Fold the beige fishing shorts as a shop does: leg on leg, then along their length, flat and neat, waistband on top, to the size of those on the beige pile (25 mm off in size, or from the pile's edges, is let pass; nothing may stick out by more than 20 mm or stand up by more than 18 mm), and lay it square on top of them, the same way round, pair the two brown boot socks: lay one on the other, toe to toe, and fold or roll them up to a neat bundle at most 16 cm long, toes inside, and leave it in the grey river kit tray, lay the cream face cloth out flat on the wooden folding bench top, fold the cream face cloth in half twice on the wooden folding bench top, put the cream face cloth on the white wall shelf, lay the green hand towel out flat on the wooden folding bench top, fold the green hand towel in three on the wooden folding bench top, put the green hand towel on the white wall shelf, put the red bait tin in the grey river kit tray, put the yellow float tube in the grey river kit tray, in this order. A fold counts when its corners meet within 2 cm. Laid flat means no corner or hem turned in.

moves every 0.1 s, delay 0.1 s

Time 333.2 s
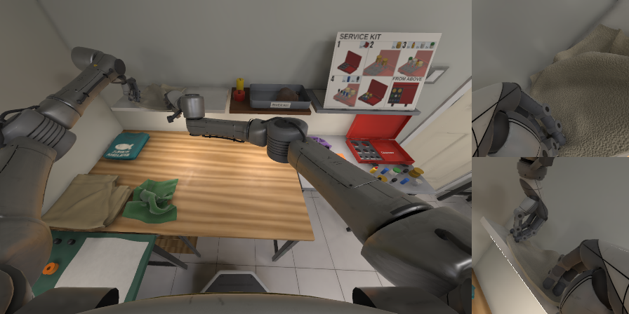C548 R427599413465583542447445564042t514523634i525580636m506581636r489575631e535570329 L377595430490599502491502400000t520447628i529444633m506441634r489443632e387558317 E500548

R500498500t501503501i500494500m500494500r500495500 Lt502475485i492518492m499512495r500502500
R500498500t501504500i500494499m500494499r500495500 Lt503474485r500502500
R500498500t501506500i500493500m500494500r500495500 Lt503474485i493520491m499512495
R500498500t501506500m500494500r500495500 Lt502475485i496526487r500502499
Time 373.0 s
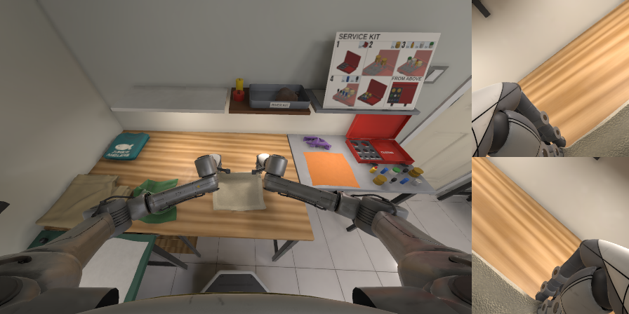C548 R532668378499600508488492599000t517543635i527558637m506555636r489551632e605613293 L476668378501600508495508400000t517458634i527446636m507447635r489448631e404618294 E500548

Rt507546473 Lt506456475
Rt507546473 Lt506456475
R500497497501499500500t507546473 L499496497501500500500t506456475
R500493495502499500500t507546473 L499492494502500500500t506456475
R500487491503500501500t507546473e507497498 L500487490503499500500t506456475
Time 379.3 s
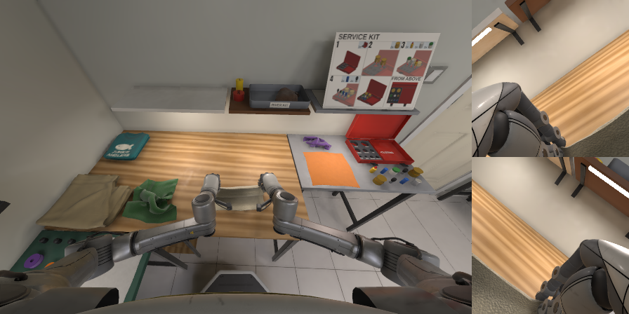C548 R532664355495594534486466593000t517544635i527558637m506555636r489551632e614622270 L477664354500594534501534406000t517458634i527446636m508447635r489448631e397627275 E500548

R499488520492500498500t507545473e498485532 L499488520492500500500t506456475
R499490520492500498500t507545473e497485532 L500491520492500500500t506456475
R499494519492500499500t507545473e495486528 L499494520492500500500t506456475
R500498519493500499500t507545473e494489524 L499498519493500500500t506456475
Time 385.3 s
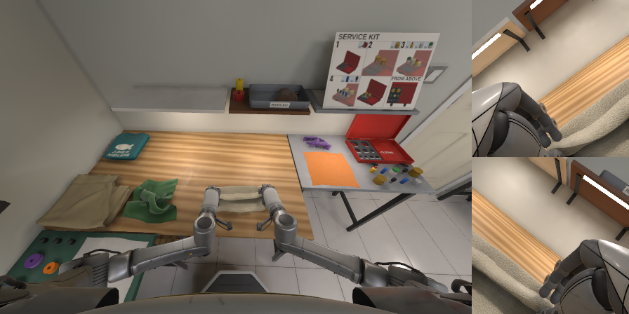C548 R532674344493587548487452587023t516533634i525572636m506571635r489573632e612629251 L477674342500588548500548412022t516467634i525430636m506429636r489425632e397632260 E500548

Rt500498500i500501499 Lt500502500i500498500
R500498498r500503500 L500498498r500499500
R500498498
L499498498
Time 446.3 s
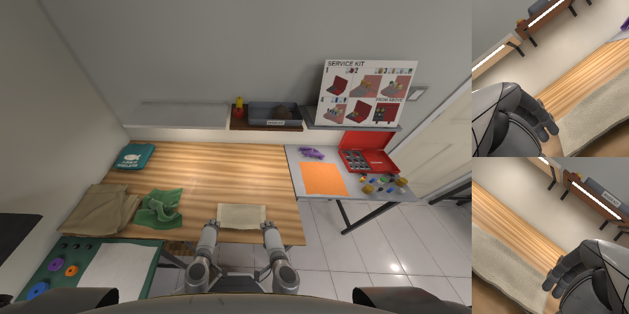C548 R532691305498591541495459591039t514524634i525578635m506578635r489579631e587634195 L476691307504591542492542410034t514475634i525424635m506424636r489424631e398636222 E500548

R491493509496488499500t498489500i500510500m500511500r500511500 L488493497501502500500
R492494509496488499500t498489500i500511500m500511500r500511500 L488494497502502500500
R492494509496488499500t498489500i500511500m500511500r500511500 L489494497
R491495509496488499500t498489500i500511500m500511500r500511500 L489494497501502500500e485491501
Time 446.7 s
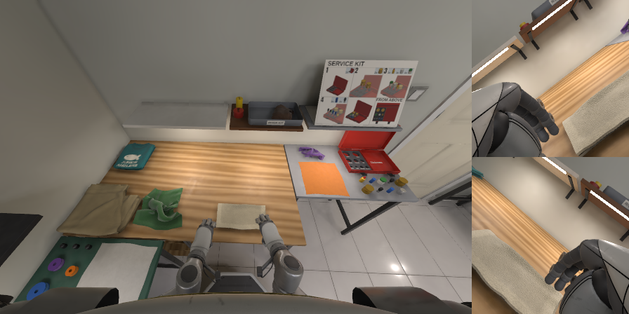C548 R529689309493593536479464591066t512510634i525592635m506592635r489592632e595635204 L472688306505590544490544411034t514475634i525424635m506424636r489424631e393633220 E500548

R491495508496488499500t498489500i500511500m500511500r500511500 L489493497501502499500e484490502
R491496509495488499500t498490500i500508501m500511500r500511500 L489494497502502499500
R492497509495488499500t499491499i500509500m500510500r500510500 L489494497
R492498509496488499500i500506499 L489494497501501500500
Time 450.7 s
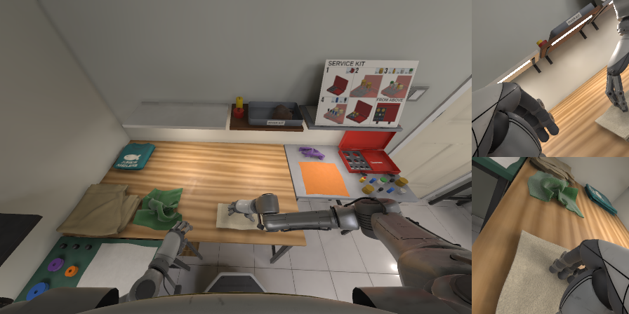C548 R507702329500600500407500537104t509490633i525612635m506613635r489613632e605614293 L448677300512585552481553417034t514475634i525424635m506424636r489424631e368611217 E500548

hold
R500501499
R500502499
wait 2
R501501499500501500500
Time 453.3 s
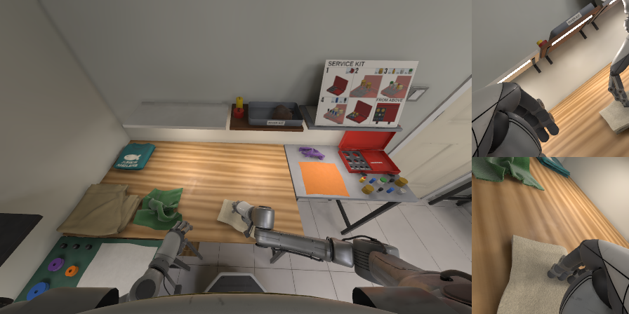C548 R507702327499600500436499577100t509491633i524604637m506611636r489613632e600632269 L448677300512585552481553417034t514475634i525424635m506424636r489424631e368611217 E500548

Ri500501500
Ri501500500
Rm499502499
hold
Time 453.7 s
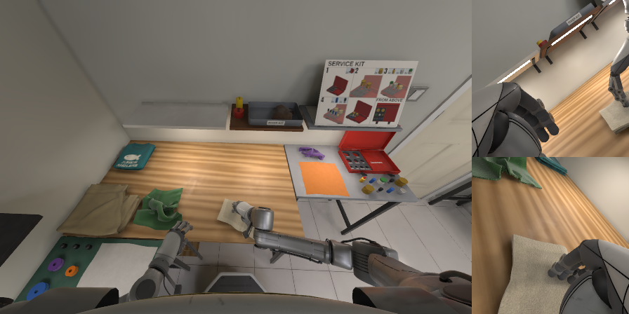C548 R507702327500600501438499578100t509493633i524606636m506613635r489613632e599632268 L448677300512585552481553417034t514475634i525424635m506424636r489424631e368611217 E500548

Ri501500500
hold
hold
Ri500499500m500502500
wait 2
Ri501498500
hold
Ri500497501
Ri500496501
Ri500495501
Ri500495501
hold
Ri500494502m499502501
hold
Ri500494501m499503500
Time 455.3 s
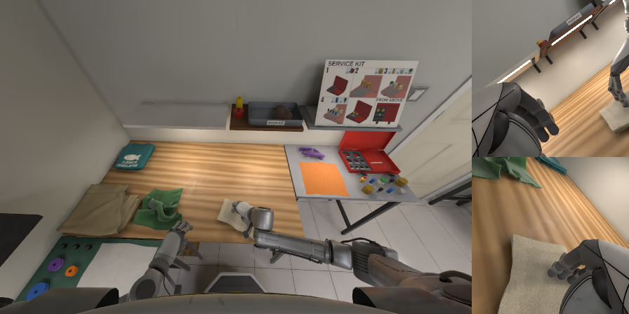C548 R507702327500600501438499578099t509493633i524605637m507612635r489613632e599632268 L448677300512585552481553417034t514475634i525424635m506424636r489424631e368611217 E500548

hold
Ri500497500
hold
hold
hold
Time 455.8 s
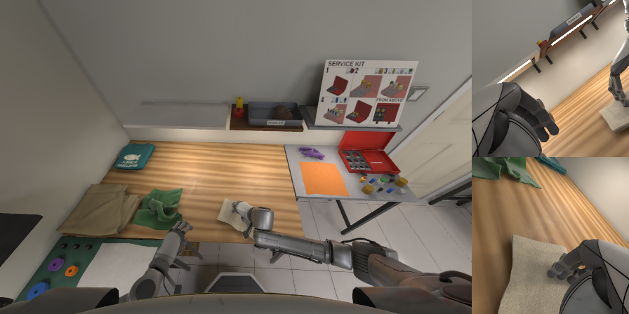C548 R507702327500600501438499578099t509494633i524604637m506612636r489613632e599632268 L448677300512585552481553417034t514475634i525424635m506424636r489424631e368611217 E500548

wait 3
R502501500499502500500m499503499
R502501499499504500500i500496501
R501501499500506499500
R501501499500508499500
R501501498499509500500m500501500
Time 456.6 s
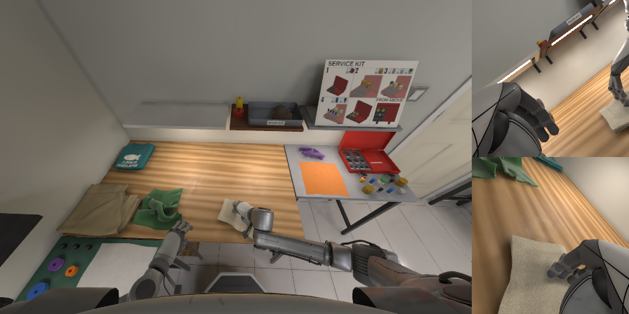C548 R507702327499600501441499581099t509494633i525603637m506614635r489613632e598633266 L448677300512585552481553417034t514475634i525424635m506424636r489424631e368611217 E500548

R501501498499509500500
R501501499500509499500
R501501498500509499500i499498500m500499500
R501501499500508499500i499499500
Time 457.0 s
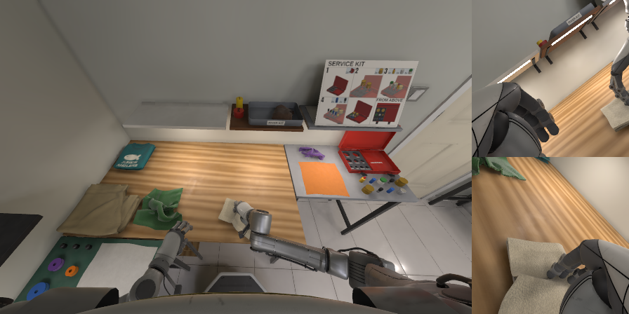C548 R507702327499600500452499588099t509494633i525603637m506615635r489613632e595636261 L448677300512585552481553417034t514475634i525424635m506424636r489424631e368611217 E500548

R501501498500508499500m500499501e492505494
R501501498500509499500m500499501
R502501499500509500500m500498501
R502501499499509500500
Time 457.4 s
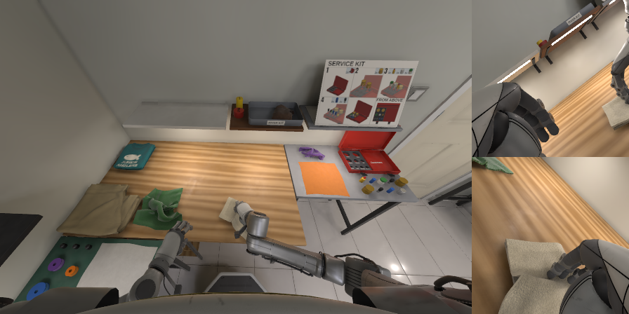C548 R507702327500600501462499593099t509494633i525603637m507614635r489613632e591638258 L448677300512585552481553417034t514475634i525424635m506424636r489424631e368611217 E500548

R501501498499509500500i499500500m500498500 L501499499
R501501498500509499500
R501501499500509499500m500498500
R501501499500509499500
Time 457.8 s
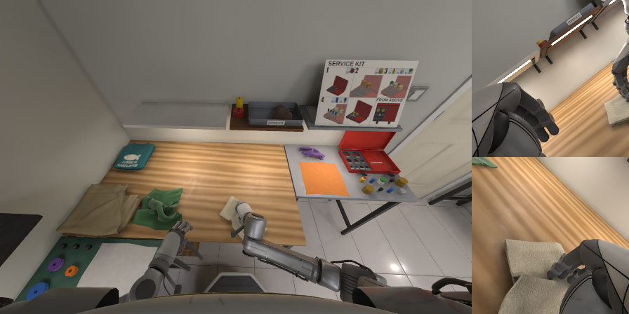C548 R507702326499600500474499597098t509494633i524603637m507613635r489613632e587641254 L448677300512585552481553417034t514475634i525424635m506424636r489424631e368611217 E500548

R501501499500508500500
R501501498499508500500
R501501498499509500500m499498501
R501501498500509499500i499500500
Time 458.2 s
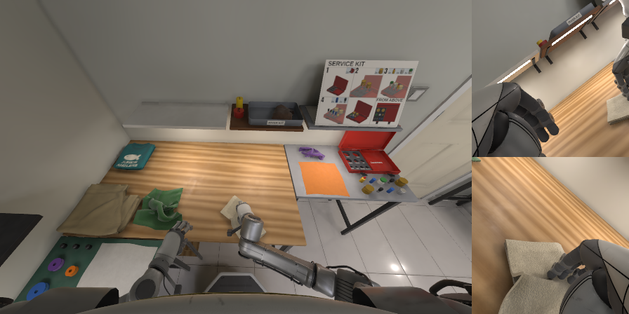C548 R507702326499600500486499599098t509494633i524603637m507613635r489613632e583642251 L448677300512585552481553417034t514475634i525424635m506424636r489424631e368611217 E500548

R501501498500509499500e490503496
R502501498499509500500
R501501499499509500500
R501501499499509500500m500499500
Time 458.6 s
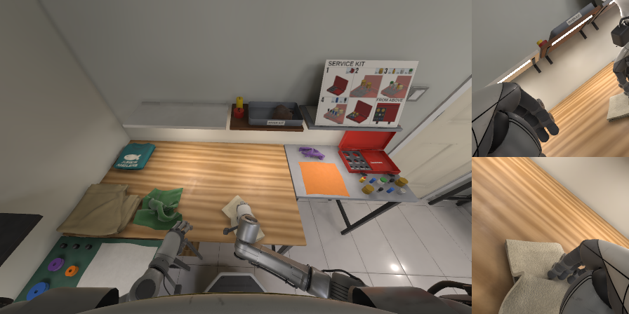C548 R507702326500600501498499600098t509494633i524603637m506612636r489613632e579644249 L449677301512585552481553417034t514475634i525424635m506424636r489424631e368611217 E500548

R502501498500509499500i500501500
R501501498500509500500
R501501498499508500500
R501501498499508500500
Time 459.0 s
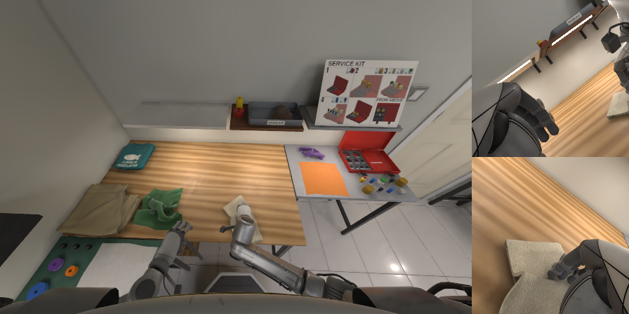C548 R507702326500600501510499599098t509494633i524604637m506613636r489613632e574645246 L449677301512585552481553417034t514475634i525424635m506424636r489424631e368611217 E500548

R501501499500509500500m500498500
R502501499500509500500i501500500
R501501498499509500500i500501500
R501501498499509499500m499499500
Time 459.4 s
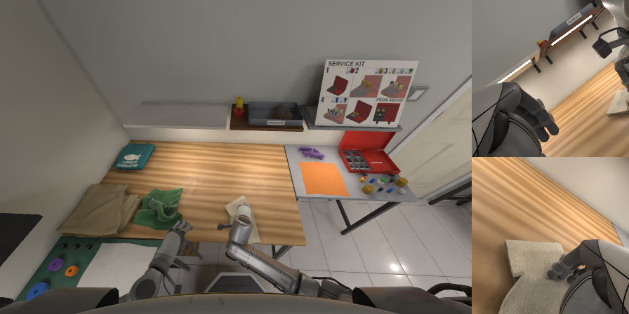C548 R507702325499600501522499598098t509494633i524604637m507612635r489613632e570646244 L449677300512585552481553417034t514475634i525424635m506424636r489424631e368611217 E500548

R501501499499509500500
R501501499499509500500i500501499
R501501499500509500500i500502499
R501501498500508500500e490500500
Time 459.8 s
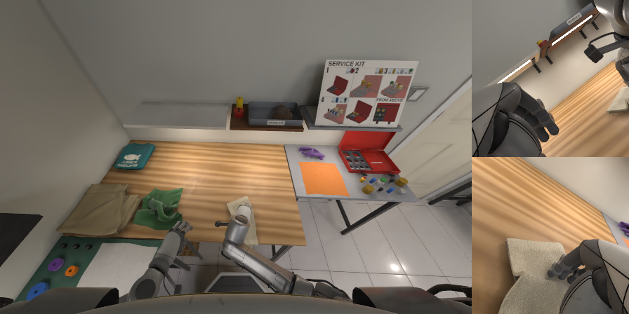C548 R506702325500600500535500594099t509494633i525605636m506613635r489613632e563646242 L449677300512585552481553417034t514475634i525424635m506424636r489424631e368611217 E500548

R501501498499508500500m500499500
R501501499499507500500
R501501499500505500500i499499500
R502501499500503500500
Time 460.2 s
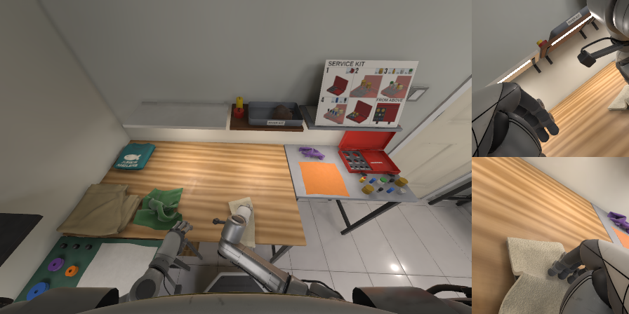C548 R506702325500600500544500590100t509494633i525607636m506613635r489613632e561646242 L449677300512585552481553417034t514475634i525424635m506424636r489424631e368611217 E500548

Ri499498500
R501500499499501500500i499498501
Ri499497501
hold
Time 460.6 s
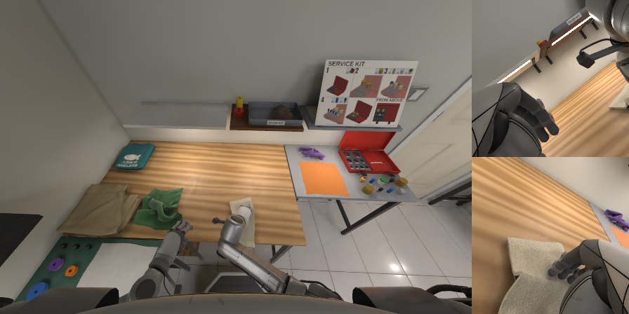C548 R507702325500600501546500589099t509494633i524606636m506613635r489613632e560646242 L449677300512585552481553417034t514475634i525424635m506424636r489424631e368611217 E500548

R501501499i499497501m500499501
hold
hold
Ri500498500
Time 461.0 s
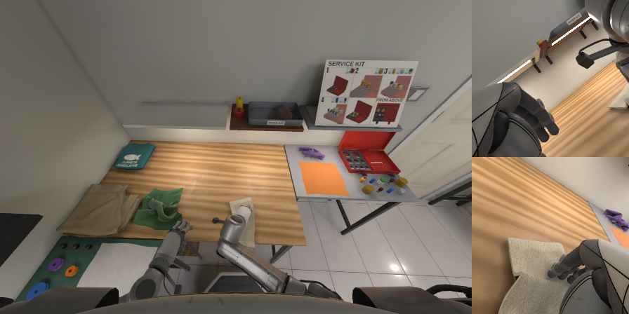C548 R507702325500600501546499589099t509494633i524604637m506613636r489613632e560646242 L449677300512585552481553417034t514475634i525424635m506424636r489424631e368611217 E500548

Ri500499499
Ri500500499
hold
Rm500499500
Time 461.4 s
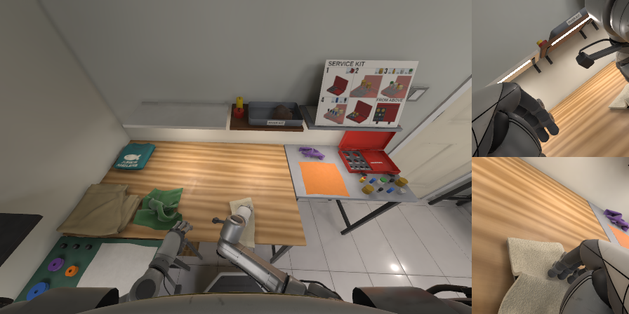C548 R507702325500600501546499589098t509494633i524604637m507612635r489613632e560646242 L449677300512585552481553417034t514475634i525424635m506424636r489424631e368611217 E500548

Ri500498501
Ri500497501
hold
Ri500496501
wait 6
Rm499500500
hold
hold
hold
hold
Ri499498500
hold
hold
R501501498i500498501m501500500
R501501497
R501501496500498500500
R501501495m500499500
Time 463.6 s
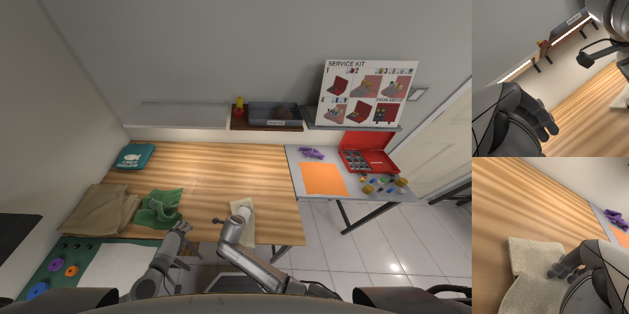C548 R507702325500600501546499589099t509494633i524604637m507613635r489613632e560646242 L449677300512585552481553417034t514475634i525424635m506424636r489424631e368611217 E500548

R501501494499498501500
R500501494499498501500i500498500
R500501495499498500500i500499500
R501501496499498500500
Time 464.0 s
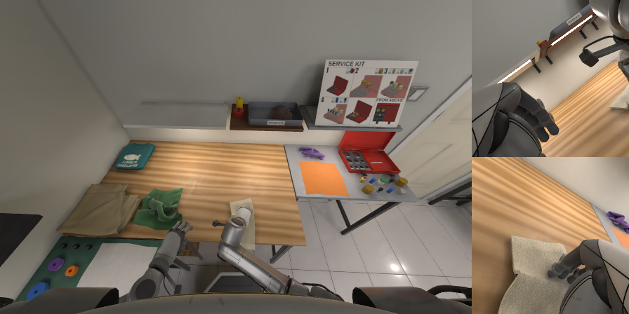C548 R506702323500600501543499590099t509494633i524604637m507613635r489613632e561646241 L449677300512585552481553417034t514475634i525424635m506424636r489424631e368611217 E500548

Ri500499500m500498501
Ri500499500
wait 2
Rm499498500
R500500499t501507503i500497501m500497500r500498500
R500496498500500500500t501509502i500497500m500494500r500495500
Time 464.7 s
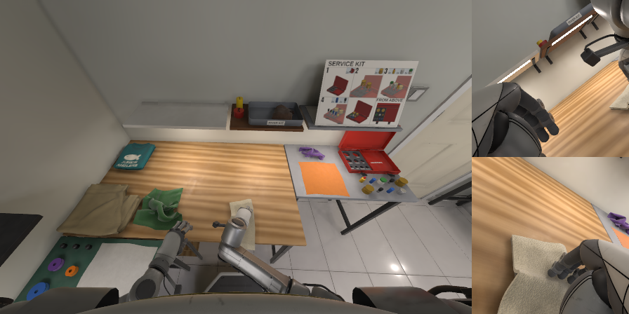C548 R506702322500600500541499591100t509494633i524606636m507613635r489613632e562646240 L449677300512585552481553417034t514475634i525424635m506424636r489424631e368611217 E500548

R500491498501499500500t502511501i500495499m500491500r500492500
R501486497503498499500t501507499i500493499m500489500r500490500
R501483496505498499500t501505499i500493499m500489500r500490500e507500498
R500485493508496498500t500500499i500497499m500490500r500490500
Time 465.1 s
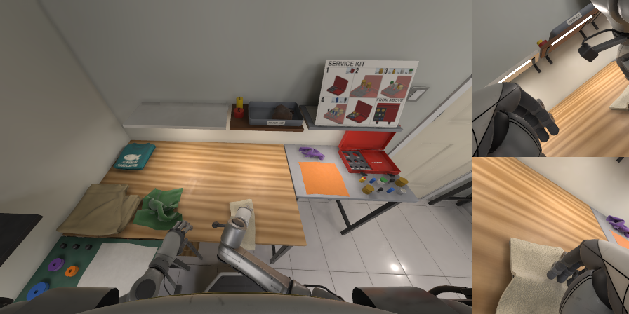C548 R506699322501600502540497592081t511505635i524599636m506604635r489605632e562646239 L449677300512585552481553417034t514475634i525424635m506424636r489424631e368611217 E500548

R500488490510494497500t500502500i500497500m500495500r500496500
R501490486512494497500t500507500i500496500r500496500
R501491483512494497500t501525498i500486500m500495499
R501493480512493497500t500501500i501500500m500499500
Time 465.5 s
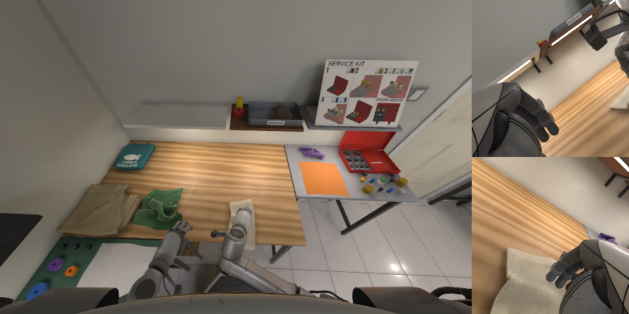C548 R506693319504599517533483593070t512508634i524594635m506595635r489596632e568646236 L449677300512585552481553417034t514475634i525424635m506424636r489424631e368611217 E500548

R501494479512493497500t499493500
R501495478512494497500i500507500e518497491
R501496478512494497500
R501497479512493496500
